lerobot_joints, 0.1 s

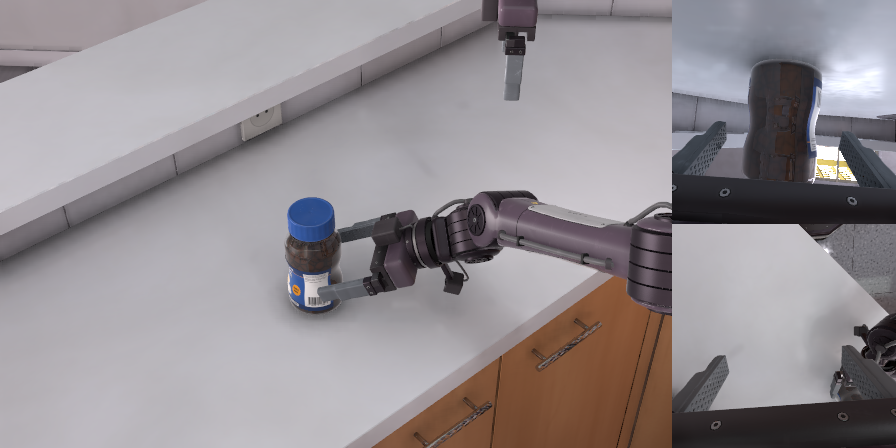R joints 146 22 -139 83 -78 52 134, 530 -218 1201, 0 0 -100, 0 100 0, 110. L joints 91 0 -122 60 -24 -40 139, 759 -48 976, 91 -9 -41, 9 100 0, 110. Torso joints 754. Camera 613 961 1949, 11 -74 -66, -99 -11 -4
{"right_j1.pos": 145.9, "right_j2.pos": 22.2, "right_j3.pos": -138.7, "right_j4.pos": 83.5, "right_j5.pos": -77.9, "right_j6.pos": 51.7, "right_j7.pos": 134.1, "right_grip.pos": 100, "left_j1.pos": 90.6, "left_j2.pos": -0.2, "left_j3.pos": -122.1, "left_j4.pos": 60.1, "left_j5.pos": -23.6, "left_j6.pos": -39.8, "left_j7.pos": 139.5, "left_grip.pos": 100, "t1.pos": 753.6}

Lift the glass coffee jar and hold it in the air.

{"right_j1.pos": 146.0, "right_j2.pos": 22.3, "right_j3.pos": -138.7, "right_j4.pos": 83.7, "right_j5.pos": -78.0, "right_j6.pos": 51.6, "right_j7.pos": 134.2, "right_grip.pos": 100, "left_j1.pos": 86.9, "left_j2.pos": -4.1, "left_j3.pos": -123.0, "left_j4.pos": 49.5, "left_j5.pos": -20.3, "left_j6.pos": -34.6, "left_j7.pos": 136.0, "left_grip.pos": 86, "t1.pos": 753.8}
